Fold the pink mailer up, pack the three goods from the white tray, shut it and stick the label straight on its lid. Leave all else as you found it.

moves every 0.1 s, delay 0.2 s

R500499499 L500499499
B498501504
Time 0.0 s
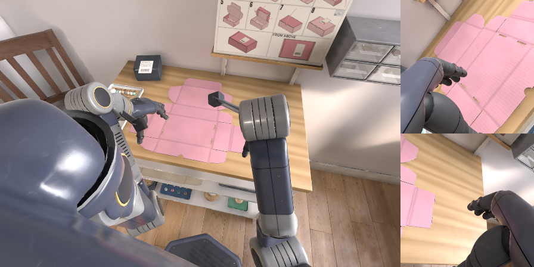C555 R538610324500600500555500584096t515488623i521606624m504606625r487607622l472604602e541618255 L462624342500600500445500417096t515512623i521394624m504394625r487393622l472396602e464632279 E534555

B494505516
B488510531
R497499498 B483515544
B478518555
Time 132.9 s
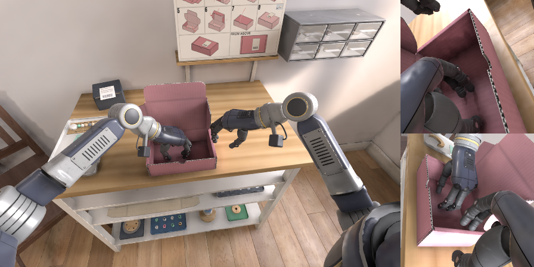C546 R519613350476597509409474533038t515520624i524573625m506574625r490540566l479539560e592612287 L480634352499600504405501469036t514478624i524427625m506427625r490460566l479461559e409593284 E486546

L497505499
L496497500t503503501
R497500497500499498500 L495483501t503504501
R492500491499498491500 L497461500t500501500e495480507
R486501486497497486500 L491455497501501498500t498499500i500501500e491479504
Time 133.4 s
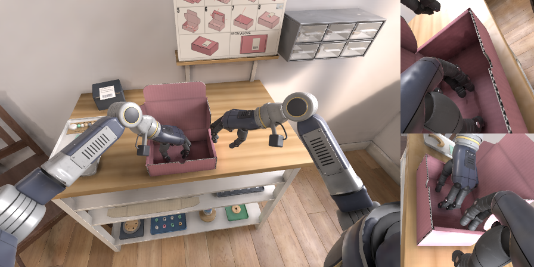C546 R519613350476597509409474533038t515520624i524573625m506574625r490540566l479539560e592612287 L479633352499600503405500469038t517480625i524426626m506427625r490460566l479461559e409593284 E486546

R482501484497497485500 L473469492501504493500t498499499e483496489
R475502486498497487500 L458483489501505489500e478511477
R464502490499498492500 L452488488501505487500e479514474
R458502495499499496500 L452490490501505487500e483512476
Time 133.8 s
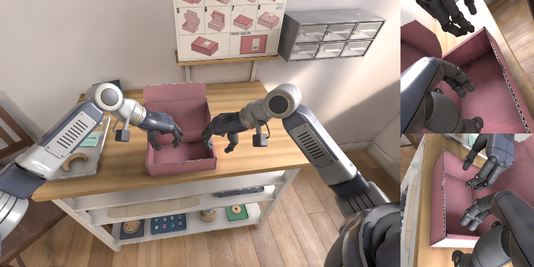C546 R513614344495600504405494529038t515520624i524573625m506573625r490540566l479539560e592606295 L471618351506600504404507473038t515480625i524427626m506427625r490460566l479461559e403588283 E486546

R457503500 L454492492502504486500e487512478
R463508507 L458494495503501485500e491513481
R477518518 L462496498503499484500e496513484
R490529524 L466498500503498484500e499511488
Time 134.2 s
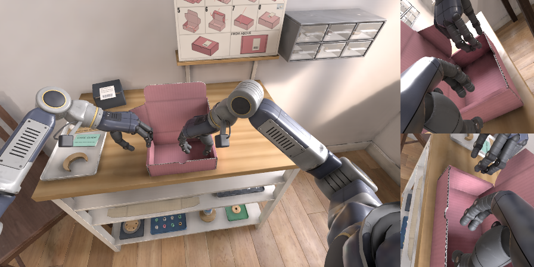C546 R495615344501600503404500528038t515520624i524573625m506573625r490540566l479539560e584600307 L451613347527596507406528479038t515480624i524427626m506427625r490460566l479461559e396594271 E486546

R498538519 L469499503503497485500e501508492
R501538510 L473500507503496485500e503506498
R501529503 L479500512501494485500e505503504
R501518500 L485500519500492486500e507500510
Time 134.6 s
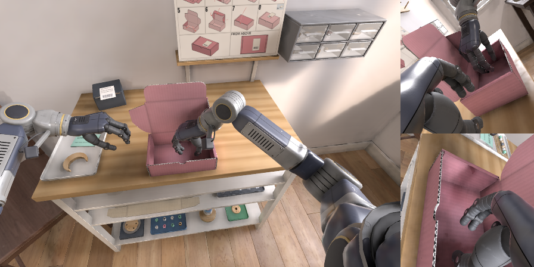C546 R491630352501600503404501528038t515520624i524573625m506573625r490540566l479539560e578603308 L437612348549586513417551478038t515480624i524427626m506427625r490460566l479461559e395599265 E486546

R501508499 L492500527498491487500
L496501532497489488500
Rt501500501 L499501535496489489500
L506500530496490491500
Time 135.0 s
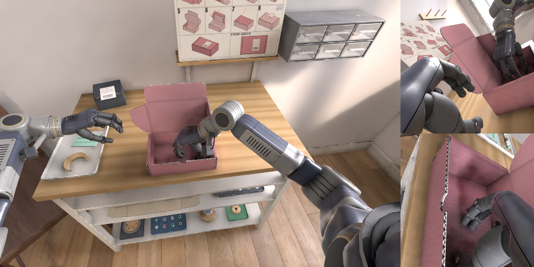C546 R490634353500600504404499528038t514520624i523572625m506573625r490540566l479539560e578607306 L431612359565573520434567468038t515480624i524427626m506427625r490460566l479461559e398599270 E486546

Rt501501501 L521500519496492495500
Ri500501501 L528500507497495498500
L522499496499497499500e500514489
L512500486500499501500
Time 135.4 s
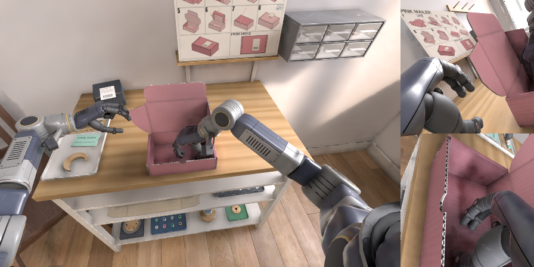C546 R490634353501600503404500528037t515520624i524572625m506573625r490540566l479539560e577606306 L437612370570567524447572455038t515480624i524427626m506427625r490460566l479461559e403599275 E486546

Ri500502500 L505501473501501506500
L507501466502501510500
L515501469503499512500
Rt501500500 L523500476502497513500
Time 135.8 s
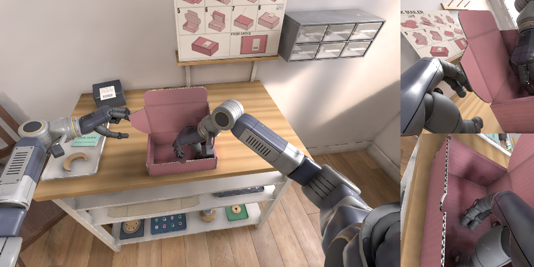C546 R490634353501600503404500528037t515521625i524572625m506573625r490540566l479539560e577606307 L442612362566571526443569455038t515480624i524426626m506427625r490460566l479461559e402606267 E486546

L529497486500494512500e495504485
L533494496499492510500
L535492503499491508500i501499500
L535492508498489507500
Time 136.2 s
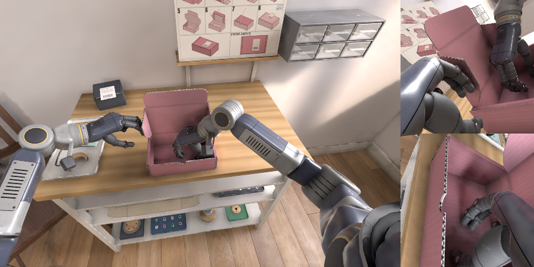C546 R490634353501600504404500528038t515520624i524573625m506573625r490540566l479539560e578606307 L451612354549581531435558451037t515480624i523429625m506427625r490460566l479461559e400612256 E486546

L531494513497486506500m501496502
L522496517497484504500m501495502
L514497517498484503500m501495502
Ri501502501 L509498515498486502500m501495501e502492514
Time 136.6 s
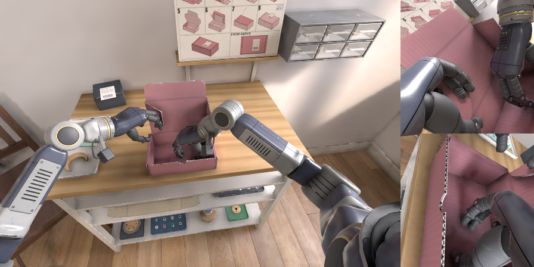C546 R490634353501600504404500528037t515521624i524573625m506573625r490540566l479539560e577606307 L464609358535587536441550437036t515480624i524428625m506429625r490460566l479461559e399609260 E486546

L504499509
R501504499 L498500499499501501500
R501496499 L488499483497508503500
R501484497 L478498473495513504500m499498500
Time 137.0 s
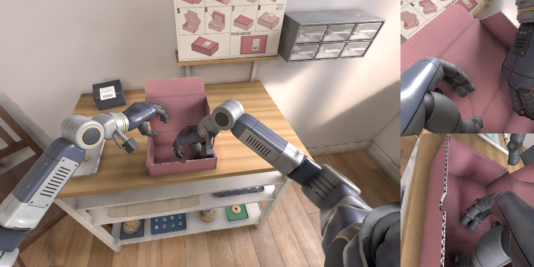C546 R490634353500600504404499528037t515521624i524573625m506573625r490540566l479539560e577606307 L466609363527588538450547427038t515480624i524428625m507427626r490460566l479461559e399606265 E486546

R501467493i500501500e503485511 L467498476494516505500
R504459487i499499500e506482511 L466501476493516507500m499500499
R511464480t499500500 L479509465492515509500m500502499
R518476478501497500500 L494514463493515510500m500503500
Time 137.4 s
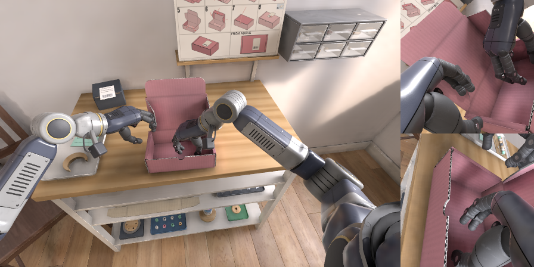C546 R491624351501600503404500528038t516521625i524575626m506573625r490540566l479539560e578603308 L455608353527593526433538436039t515480624i524428625m506424626r490460566l479461559e394602260 E486546

R524488486503491500500i500499499 L504511478496515510500m500502500
R527497496504486500500 L509505493499514509500
R526501504504484500500 L510504500501513509500
R523502507504484500500 L510504500501513509500e502485518
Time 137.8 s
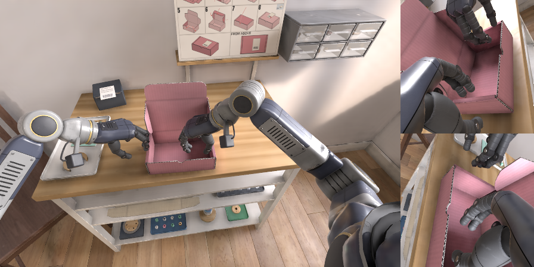C546 R500615345500600507402499519038t515521625i524573625m506573625r490540566l479539560e584600307 L453613341517597514416522450038t515480624i524428625m506427625r490460566l479461559e390599258 E486546

R522501507504484500500 L510503499501514509500e503484519
R519501506503487500500 L510503499501514509500e505486519
R511501503502494500500 L510503499501513509500
L508503499501511507500
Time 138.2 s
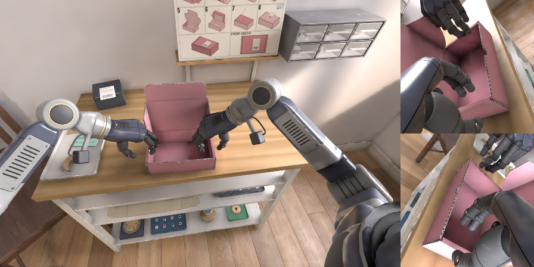C546 R510616348497599513400498495038t515521625i524573625m506573625r490540566l479539560e589601303 L457615341506599513405510469038t515480624i524428625m506427625r490460566l479461559e391593266 E486546

R499499499500500500500 L504501499501506504500
L501500499
hold
hold
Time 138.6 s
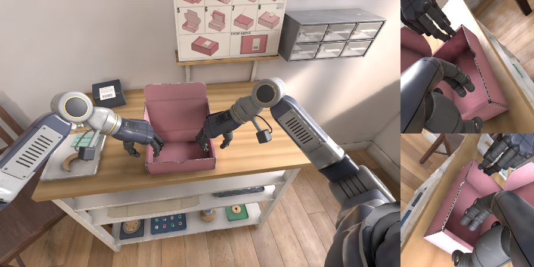C546 R511616348497599514400498492038t515521625i524573625m506573625r490540566l479539560e590601302 L459616341499599514402502482038t515480624i524428625m506427625r490460566l479461559e393589272 E486546

hold
hold
R501500498 L500499497
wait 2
L499500499
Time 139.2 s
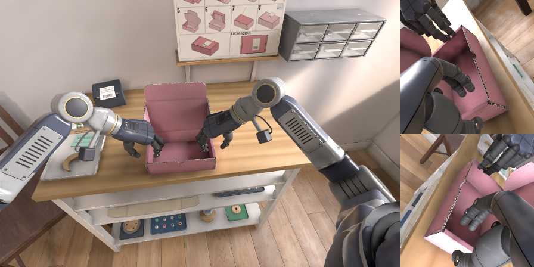C546 R511616348497599514400498492038t515521625i524573625m506573625r490540566l479539560e590601302 L460616341499599514402502482038t515480624i524428625m506427625r490460566l479461559e393589271 E486546

hold
Rt500503500i500499500m500497500 Lt500498500i500503500m500502500
R499503499500501500500t500505500i500496500m500495500 L499503501500502500500t500495500i500505500m500505500
R497508498500503500500t500505500m500495500 L497508504500503500500i500505500
R497513498500503500500t500505500i500496500m500495500 L498513503500503500500t500496500i500505500m500505500
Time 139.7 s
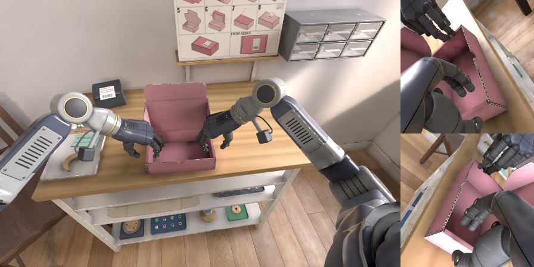C546 R511616348497599514400498492037t515521625i524573625m506573625r490540566l479539560e590601302 L459616341499599514402502482037t515480624i524428625m506427625r490460566l479461559e393589271 E486546

R499517498t500505500i500496500m500495500e500506494 L499517501t500496500i500505500m500505500
R501518499t500505500i500496500m500495500 L500518500t500496500i500505500m500505500
R501518499t500505500i500496500m500495500 L500518499t500496500i500505500m500505500
R500512499t500504500i500496500m500495500 L499512499t500496500i500505500m500505500
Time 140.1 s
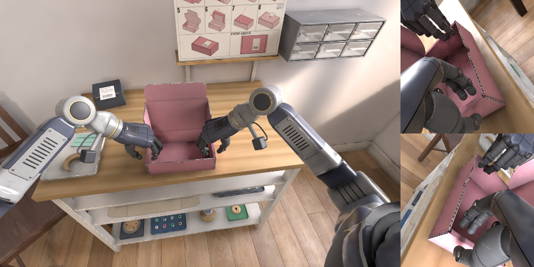C546 R510622348497599514400498495024t515528625i524568625m506566626r490540566l479539560e590604299 L459622342500599514401502486025t515474624i524435625m506433625r490460566l479461559e394592271 E486546

Rt500505500i500496500m500495500 Lt500496500i500506500m500505500
Rt500505500i500496500m500494500 Lt500496500i500506500m500505500
Rt500505500i500496500m500494500 Lt500496500i500506500m500505500
R500499504500499500500t500505500i500496500m500499499 L500499505500498500500t499496500i499501500m500506500
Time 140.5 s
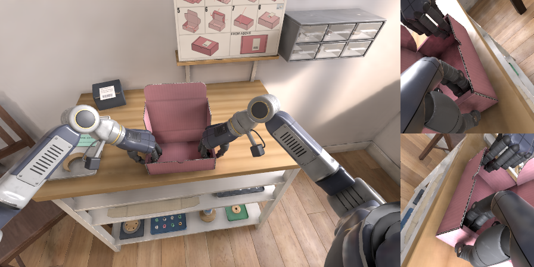C546 R511628348497599514400498495013t515533625i524563625m506560626r490540566l479539560e590606297 L458628342500599514401502485014t515469624i524441626m506440625r490460566l479461559e395595270 E486546

R499499510500498500500t500500499i500496500 L500499511500495500500t499496500i499500499m500500499
R499500513500497500500i500495500 L500499509500496500500t500498500i499504499m500502499
R499499513500497500500t500506498i500499499m500495498 L500499503500498500500t501492497i499507498m500505497r500500498l500500499
R500498508501498500500t501513496i499498498m500493498r500500497l500500498 L500499500t502488495i498510497m499509496r500500497l500500497e499496502
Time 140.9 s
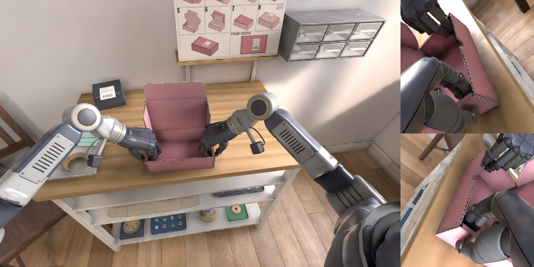C546 R510627351497599513400498493008t515535625i524558626m506559626r490540566l479539560e588605300 L458627346499599514402502481008t515466625i524444626m506442626r490460566l479461559e396594272 E486546

Rt501518495i499496498m500492498 Lt502486495
R500499500i499494498m499491497r500500497l501500497 Lr500500497l501500497
Rt501514495r500500497l501500497 Lr500500497l501499498
Rm499490496r500500497 Ll501499498
